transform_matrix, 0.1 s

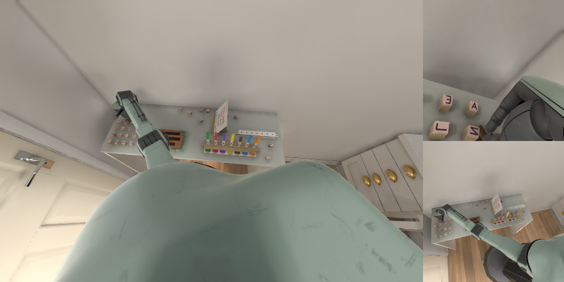R 864 119 35, 7 4 -100, 90 44 7, 0, tips 20 44 149, 22 68 150, 8 52 89, -13 48 79. Base. Head -33 62. Camera 84 -35 775, 39 -25 -88, -54 -84 0
matrix: -0.439 0.896 0.065 0.864 0.899 0.437 0.037 0.119 0.005 0.075 -0.997 0.035; gripper: 0.000; thumb: 0.020 0.044 0.149; index: 0.022 0.068 0.150; middle: 0.008 0.052 0.089; ring: -0.013 0.048 0.079
base: 0.000 0.000 0.000
head: -0.576 1.084

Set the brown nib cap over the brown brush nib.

matrix: -0.438 0.896 0.068 0.864 0.899 0.437 0.036 0.119 0.003 0.077 -0.997 0.028; ring: -0.013 0.049 0.079
